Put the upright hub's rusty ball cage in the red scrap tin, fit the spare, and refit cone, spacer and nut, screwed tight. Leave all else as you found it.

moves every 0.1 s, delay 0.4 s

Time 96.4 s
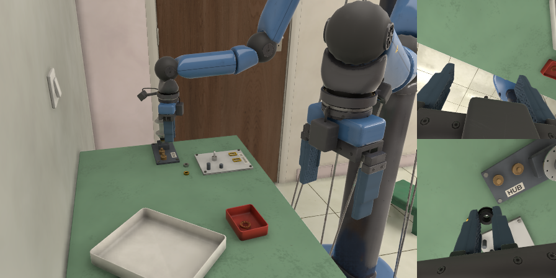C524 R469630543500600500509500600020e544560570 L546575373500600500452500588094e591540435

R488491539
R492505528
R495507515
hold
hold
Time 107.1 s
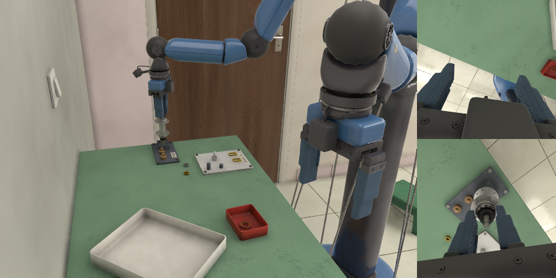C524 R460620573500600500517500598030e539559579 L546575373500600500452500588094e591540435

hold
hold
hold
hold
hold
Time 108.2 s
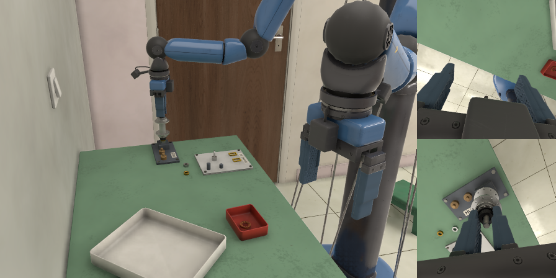C524 R460620573500600499515501599020e539559579 L546575373500600500452500588094e591540435

R500499500501553500500
R500499500500552500500
R500499500500552499500
R500499500500553499500
R500499500500553499500
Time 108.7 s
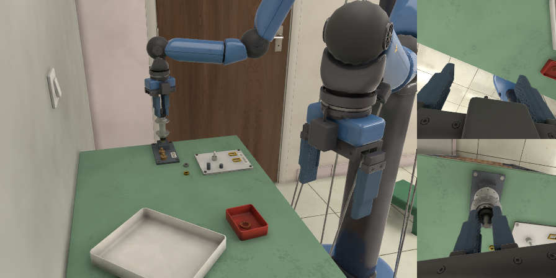C524 R460620573500600499589501545020e540559579 L546575373500600500452500588094e591540435

R500499500500553499500
R500499500500552499500
R500499500500552499500
R500499500500552499500
R500499500499553500500
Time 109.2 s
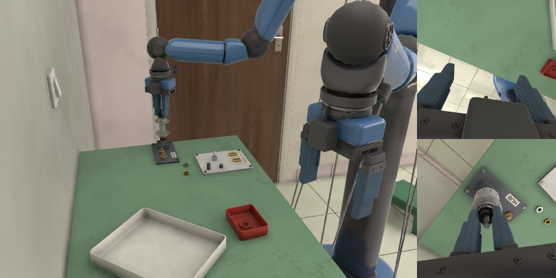C524 R460620573499600500586501450020e540559579 L546575373500600500452500588094e591540435

R500499500499553500500
R500499500499553500500
R500499500499553500500
R500499500499552500500
R500499500499552500500
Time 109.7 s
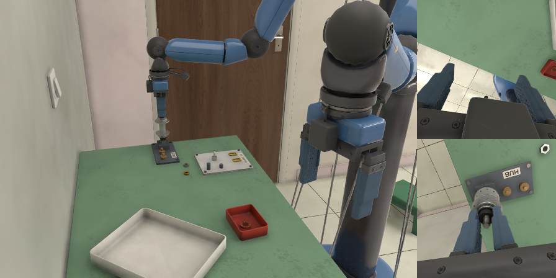C524 R460620573500600500505500400020e540559579 L546575373500600500452500588094e591540435

R500499500499553500500
R500499500499553500500
R500499500500553501500
R500499500500552501500
R500499500500552501500
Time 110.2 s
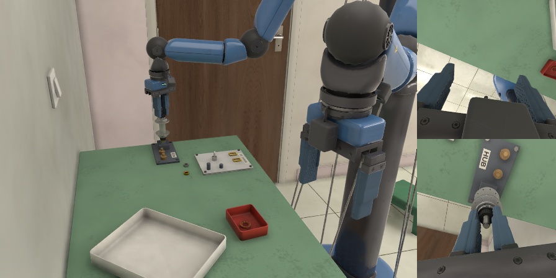C524 R460621573500600500419500441020e539559579 L546575373500600500452500588094e591540435

R500499500500553501500
R500499500500553501500
R500499500500552501500
R500499500500552501500
R500499500500541501500
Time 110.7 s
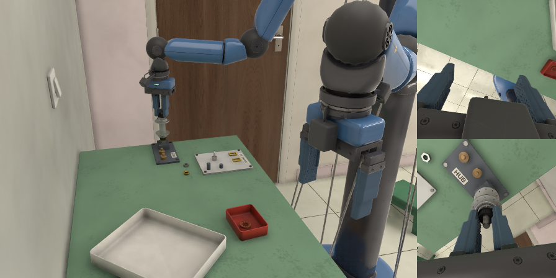C524 R460621573500600500407500536020e539559579 L546575373500600500452500588094e591540435

R500499500500520500500
hold
hold
R500499500500500500510
hold
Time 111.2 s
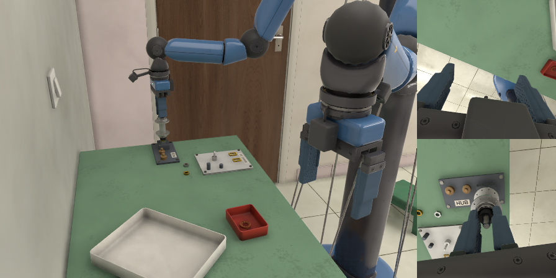C524 R460621573500600500473501596020e539559579 L546575373500600500452500588094e591540435

hold
hold
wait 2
R501500500500496500500
R501500501500478500500
R501500501500458500500
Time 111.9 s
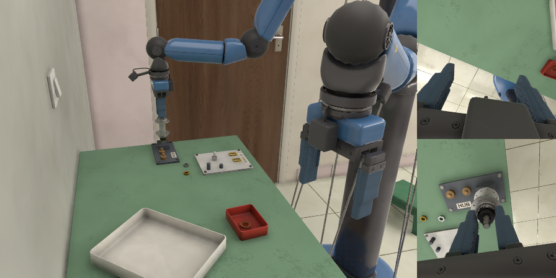C524 R459620573500600499477501597030e539559579 L546575373500600500452500588094e591540435

R500500500500449501500
R500500500500448501500
R500500500500448500500
R500499500500448500500
R500499500500447500500
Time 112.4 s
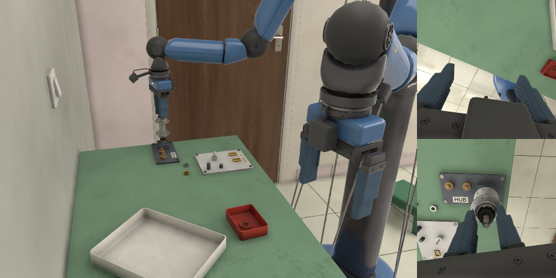C524 R460620573500600500447500585030e539559579 L546575373500600500452500588094e591540435

R501500500500447500500
R500500500500447500500
R500500500500447500500
R500499500500448500500
R501500500500448500500
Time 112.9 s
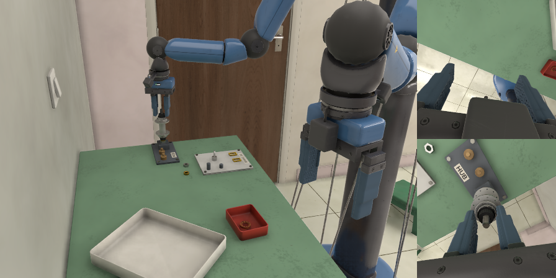C524 R460620573500600500400500502030e539559579 L546575373500600500452500588094e591540435

R500500500500447500500
R500500500500447500500
R500499501500448500500
R501499501500448500500
R500500500500447500500
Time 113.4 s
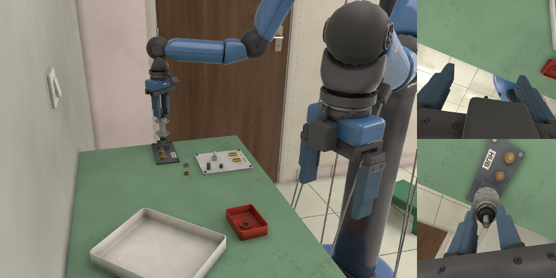C524 R460621573500600500444500417030e539559579 L546575373500600500452500588094e591540435

R500500500500447500500
R500499500500448500500
R501500500500448500500
R500500500500448500500
R500500500500447500500
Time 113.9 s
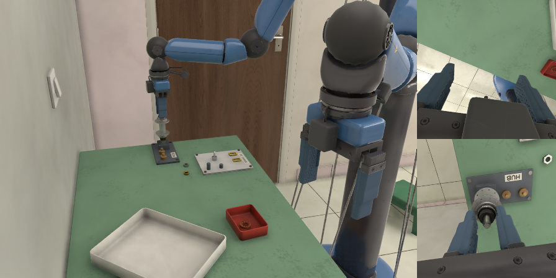C524 R460621573500600500539500408030e539559579 L546575373500600500452500588094e591540435

R500499500500447501500
R501500500500448500500
R500500500500448500500
R500499500500447500500
R500499500500447500500
